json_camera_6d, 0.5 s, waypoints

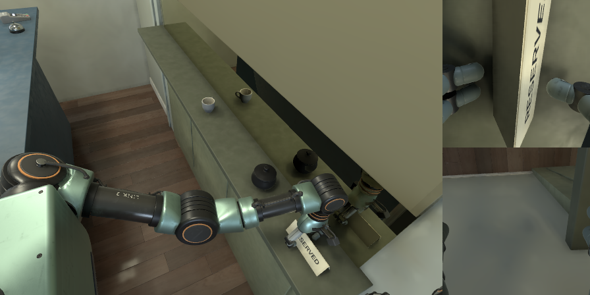R 376 407 551, -3 70 71, -43 -65 62, 126, tips 0 -75 146, 12 74 147, -12 74 147. L 246 278 762, -3 73 68, -90 27 -33, 57, tips 0 36 133, 12 -36 135, -12 -41 139. Camera 1865, 3 -70 -71
{"right": {"position": [0.376, 0.407, 0.551], "rotation": [-0.903, 0.284, -0.322, -0.428, -0.655, 0.623], "gripper": 0.126, "thumb": [0.000, -0.075, 0.146], "index": [0.012, 0.074, 0.147], "middle": [-0.012, 0.074, 0.147]}, "left": {"position": [0.246, 0.278, 0.762], "rotation": [0.431, 0.629, -0.648, -0.902, 0.274, -0.334], "gripper": 0.057, "thumb": [0.000, 0.036, 0.133], "index": [0.012, -0.036, 0.135], "middle": [-0.012, -0.041, 0.139]}}

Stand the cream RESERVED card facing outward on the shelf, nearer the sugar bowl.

{"right": {"position": [0.375, 0.407, 0.551], "rotation": [-0.903, 0.284, -0.322, -0.428, -0.653, 0.624], "gripper": 0.126, "thumb": [0.000, -0.075, 0.146], "index": [0.012, 0.074, 0.147], "middle": [-0.012, 0.074, 0.147]}, "left": {"position": [0.236, 0.207, 0.736], "rotation": [0.434, 0.522, -0.734, -0.888, 0.385, -0.251], "gripper": 0.054, "thumb": [0.000, 0.036, 0.133], "index": [0.012, -0.035, 0.135], "middle": [-0.012, -0.035, 0.135]}}
